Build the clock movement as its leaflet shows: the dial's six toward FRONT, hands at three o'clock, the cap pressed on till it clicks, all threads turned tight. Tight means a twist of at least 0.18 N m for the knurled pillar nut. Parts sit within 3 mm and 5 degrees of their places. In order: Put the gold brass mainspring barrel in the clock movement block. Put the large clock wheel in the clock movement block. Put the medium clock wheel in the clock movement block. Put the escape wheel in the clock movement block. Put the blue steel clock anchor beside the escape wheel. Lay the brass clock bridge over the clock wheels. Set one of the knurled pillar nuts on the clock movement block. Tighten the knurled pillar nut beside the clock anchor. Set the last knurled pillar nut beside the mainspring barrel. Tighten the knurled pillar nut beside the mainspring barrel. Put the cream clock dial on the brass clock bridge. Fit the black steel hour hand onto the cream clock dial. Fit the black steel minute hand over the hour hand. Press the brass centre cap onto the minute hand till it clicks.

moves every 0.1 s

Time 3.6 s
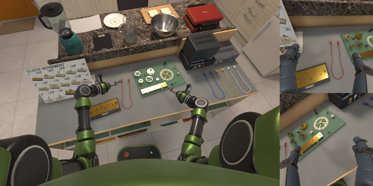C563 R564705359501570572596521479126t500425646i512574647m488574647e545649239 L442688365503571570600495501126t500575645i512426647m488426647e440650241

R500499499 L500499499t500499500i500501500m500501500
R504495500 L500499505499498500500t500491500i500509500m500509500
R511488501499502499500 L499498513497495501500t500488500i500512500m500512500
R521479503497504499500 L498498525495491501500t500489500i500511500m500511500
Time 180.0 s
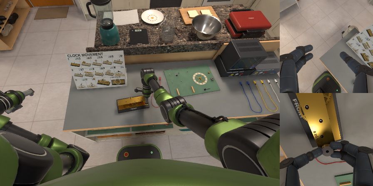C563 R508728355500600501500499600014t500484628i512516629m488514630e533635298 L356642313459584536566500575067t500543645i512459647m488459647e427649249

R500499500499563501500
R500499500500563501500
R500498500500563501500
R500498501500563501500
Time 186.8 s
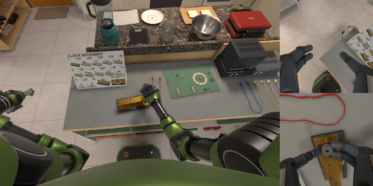C563 R508728356500600500508500400017t500482629i512517630m488516631e544649263 L356642314459584536566500575067t500543645i512459647m488459647e427649249

Rt500512492i500492495m500492495
Rt500509495i500494497m500494497
R501499499500507500500i500494498m500494497
R501499498500524500500
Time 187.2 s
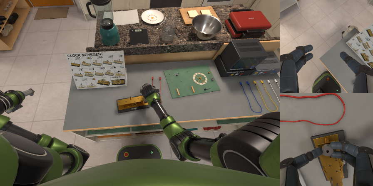C563 R508728356500600500503500400015t500484628i512516629m488516630e544649262 L356642314459584536566500575067t500543645i512459647m488459647e427649249

R501499498500541500500
R501499498500553500500t500509496m500493498
R501499498500560500500t500510495i500493497m500492497
R501499498500563499500t500512493i500492496m500491496
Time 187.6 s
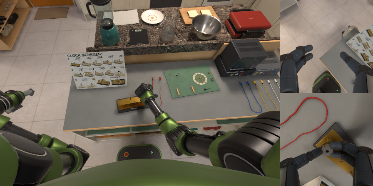C563 R509728356499600499442499418014t500484628i512515629m488515630e540648268 L356642314459584536566500575067t500543645i512459647m488459647e427649249

R501499498500563499500
R501499498500563499500
R501499498500563499500
R501499498499564499500
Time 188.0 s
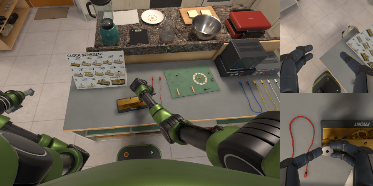C563 R509728356499600501402499482014t500484628i512515629m488515630e533644279 L356642314459584536566500575067t500543645i512459647m488459647e427649249

R500499498499564499500
R500499498499563500500
R500498498499563500500
R500498499498563500500
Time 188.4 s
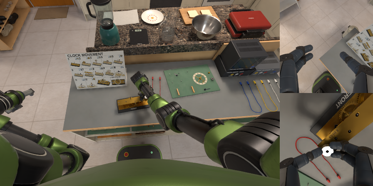C563 R509728355500600502417499556014t500484628i512515629m488515630e529637292 L356642314459584536566500575067t500543645i512459647m488459647e427649249

R500498499498564500500
R500498499499564501500
R500498499499564501500
R500498499499563501500
